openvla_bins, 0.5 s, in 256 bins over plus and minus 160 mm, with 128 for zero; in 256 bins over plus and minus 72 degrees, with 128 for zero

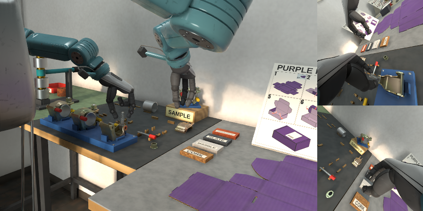R 67 -9 791, -5 97 25, 58 -17 79, 25, tips 15 27 124, 21 66 126, 4 67 125. L -116 28 847, 0 96 28, -98 6 -20, 13, tips 15 -27 124, 15 -67 126, 7 -43 70. Base. Camera 335, 6 -97 -25

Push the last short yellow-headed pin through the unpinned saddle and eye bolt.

84 138 161 129 134 129 65 128 128 128 128 128 128 128 128 128 110 98 122 128 128 129 35 128 128 128 128 128 128 128 129 131 128 128 128
